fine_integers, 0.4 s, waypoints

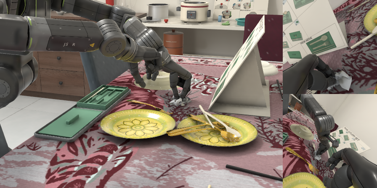R 460 -254 888, 21 27 -94, 58 74 34, 25, tips 15 27 124, 24 67 125, 6 67 125, -10 40 66, -22 39 60. L 571 -72 768, 0 0 -100, -98 -18 0, 0, tips 17 -39 126, 25 -50 125, 6 -46 125, -10 -43 56, -22 -42 51. Base. Camera 479 -1302 1197, -3 95 -32, 100 3 -1
46017,-25370,88756,9678,28249,4998,2478,1465,2701,12412,2363,6673,12524,630,6684,12533,-1028,4045,6642,-2166,3883,5961,57142,-7242,76819,-24119,20084,-39,0,1746,-3860,12582,2492,-4955,12547,624,-4585,12491,-1037,-4291,5613,-2193,-4168,5101,0,0,0

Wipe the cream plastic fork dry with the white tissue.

46016,-25411,88751,9686,28245,4993,2483,1473,2757,12419,2360,6668,12526,635,6720,12509,-1032,4055,6655,-2137,3875,5953,56551,-3882,76852,-24126,20073,-5,0,1631,-5177,12175,2236,-4234,12334,578,-4273,12296,-1047,-4302,5578,-2127,-4102,5125,-1,-9,1
